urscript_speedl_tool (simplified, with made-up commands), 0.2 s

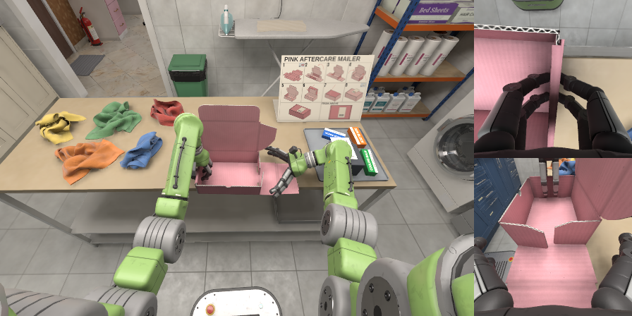R 117 644 444, -90 44 1, 1 0 100, 126, tips 18 -101 127, 18 101 130, -18 101 129, -18 -102 129. L -144 659 439, 0 100 0, -100 0 -1, 5, tips 19 11 145, 18 -10 145, -18 -11 145, -18 10 145. Base. Head -3 52. Camera 1507, 0 78 62, 100 0 0

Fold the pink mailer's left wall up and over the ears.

right: speedl(in_tool([0.044, -0.001, 0.095, 0.00, 0.13, 0.00]), a=5)
right: rq_move(0)
right: set_thumb([0.000, 0.000, 0.000])
right: set_index([0.000, 0.000, 0.000])
right: set_middle([0.000, 0.000, 0.000])
right: set_ring([0.000, 0.000, 0.000])
left: speedl(in_tool([0.000, 0.001, -0.018, 0.00, 0.00, 0.00]), a=5)
left: rq_move(255)
left: set_thumb([0.000, 0.013, 0.007])
left: set_index([0.000, -0.017, 0.007])
left: set_middle([0.000, -0.017, 0.009])
left: set_ring([0.000, 0.014, 0.009])
set_base([0.000, 0.000, 0.00])
set_head([0.00, 0.00])
